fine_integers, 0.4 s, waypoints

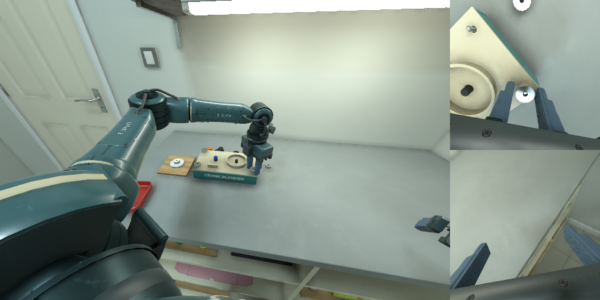R 451 -203 154, 69 -18 -70, -26 -96 -1, 110. L 501 241 70, 0 -1 -100, -36 -93 1, 32. Base. Head 39 34. Camera 99 55 440, 65 52 -56, 62 -78 0
45065,-20291,15356,27937,-3809,11688,11000,50104,24098,6961,30799,-5778,57,3162,0,0,0,6729,5889

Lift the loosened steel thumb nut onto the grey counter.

45059,-20287,15332,27938,-3808,11683,11000,50057,24065,7026,30784,-5836,70,0,-11,4,0,6707,5884
